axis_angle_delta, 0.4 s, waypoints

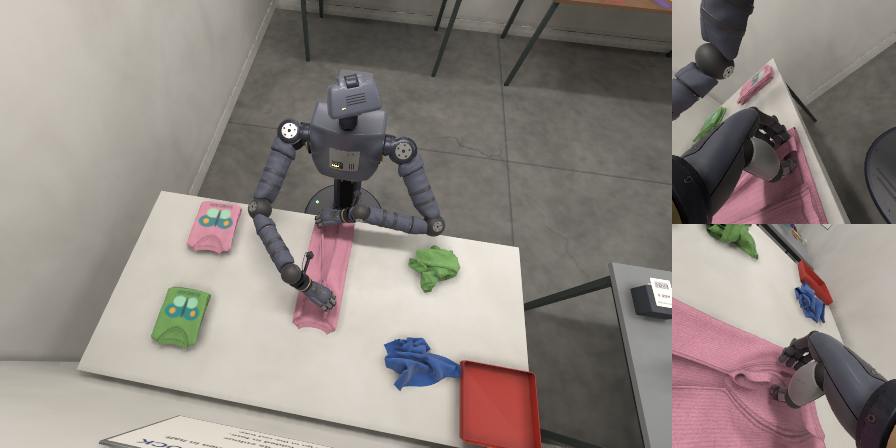R 642 15 36, 8 10 -99, 26 96 12, 38, tips 15 21 124, 21 74 126, 4 74 126, -12 74 122, -28 76 110. L 298 -47 25, 0 -24 -97, -1 97 -24, 30, tips 15 -25 124, 21 -70 126, 4 -70 125, -13 -70 122, -27 -72 109. Base. Camera 881 98 1298, -41 -7 -91, -18 98 1

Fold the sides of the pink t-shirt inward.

right position: 0.2 4.7 -0.1; rotation: 0.92 0.21 0.33 5.3; gripper: 4.0; thumb: 0.0 -0.1 0.0; index: 0.0 0.1 0.0; middle: 0.0 0.1 0.0; ring: 0.0 0.1 0.0; little: 0.0 0.1 0.0
left position: 0.0 3.7 0.5; rotation: 1.00 0.03 0.05 5.2; gripper: 3.3; thumb: 0.0 0.3 0.0; index: 0.0 -0.2 0.0; middle: 0.0 -0.3 0.0; ring: 0.0 -0.3 0.0; little: 0.0 -0.4 0.0
base: 0.0 0.0 0.0
